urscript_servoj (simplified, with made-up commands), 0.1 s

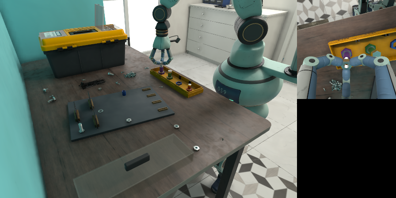R joints 45 15 125 12 33 -101, 245 -270 62, -2 -1 -100, 69 73 -2, 18, tips 0 -17 132, 15 8 132, -15 8 132. Torso joints 161. Base. Camera 835 505 453, -46 -71 -53, -83 55 -1
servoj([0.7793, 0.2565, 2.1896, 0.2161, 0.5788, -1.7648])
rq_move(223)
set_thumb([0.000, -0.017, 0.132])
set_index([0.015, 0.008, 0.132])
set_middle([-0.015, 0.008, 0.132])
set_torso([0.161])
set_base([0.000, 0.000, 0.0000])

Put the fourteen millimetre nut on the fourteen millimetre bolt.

servoj([0.7720, 0.2618, 2.1930, 0.1998, 0.5646, -1.7508])
rq_move(249)
set_thumb([0.000, -0.015, 0.131])
set_index([0.010, 0.006, 0.129])
set_middle([-0.011, 0.005, 0.129])
